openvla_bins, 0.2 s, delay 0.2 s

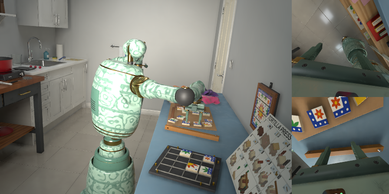R 289 148 1428, -7 96 26, 96 14 -26, 66. L -72 -127 1972, -7 96 27, 44 27 -86, 110. Base. Camera 569, 7 -96 -26

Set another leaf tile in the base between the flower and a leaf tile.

132 119 164 128 126 128 153 128 128 128 128 128 128 255 128 128 128
